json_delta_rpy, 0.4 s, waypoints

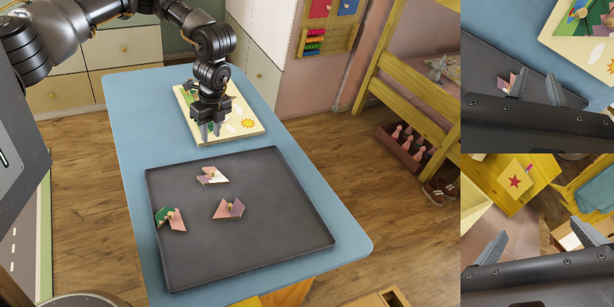R 416 -457 382, 0 0 -100, 0 100 0, 110. L 408 488 84, 1 0 -100, 72 69 1, 32. Base. Camera 493 -246 731, -2 72 -70, 99 9 6

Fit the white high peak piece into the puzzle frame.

{"right": {"position": {"x": -0.1, "y": -0.3, "z": 0.1}}, "left": {"position": {"x": 19.8, "y": -94.7, "z": -23.0}, "rotation": {"roll": -0.1, "pitch": 0.1, "yaw": -1.2}}, "base": {"forward": -0.1, "left": 0.0, "turn_left": 0.0}}
